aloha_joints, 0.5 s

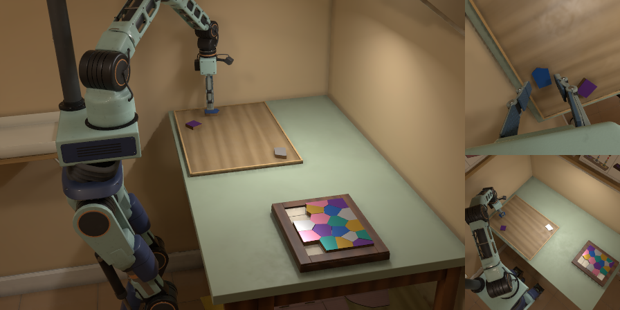R joints -59 59 -8 73 9 49 60, 388 495 62, 0 0 -100, -19 -98 0, 60. Torso joints 414. Base. Camera 89 -1541 907, 16 87 -47, 98 -20 -3
[-1.023, 1.025, -0.135, 1.272, 0.155, 0.853, 1.040, 0.43, 0.414, 0.000, 0.000, 0.000]

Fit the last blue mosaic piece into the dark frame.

[-1.020, 1.052, -0.132, 1.264, 0.159, 0.831, 1.040, 0.40, 0.414, 0.000, 0.000, 0.000]
